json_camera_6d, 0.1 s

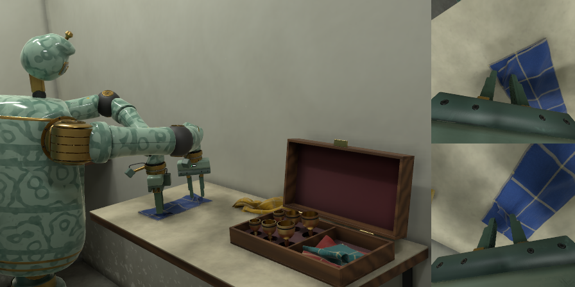R -65 175 1843, 10 97 21, -99 10 2, 26. L -182 211 1724, 8 97 22, 0 -22 98, 26. Base. Camera 586, -8 -97 -21
{"right": {"position": [-0.065, 0.175, 1.843], "rotation": [0.007, 0.208, -0.978, -0.994, 0.104, 0.015], "gripper": 0.026}, "left": {"position": [-0.182, 0.211, 1.724], "rotation": [-0.997, 0.080, 0.021, 0.003, -0.218, 0.976], "gripper": 0.026}, "base": [0.000, 0.000, 0.000]}

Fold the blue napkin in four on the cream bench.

{"right": {"position": [-0.064, 0.162, 1.840], "rotation": [0.011, 0.207, -0.978, -0.994, 0.104, 0.011], "gripper": 0.026}, "left": {"position": [-0.183, 0.198, 1.721], "rotation": [-0.997, 0.078, 0.029, 0.012, -0.219, 0.976], "gripper": 0.026}, "base": [0.000, 0.000, 0.000]}
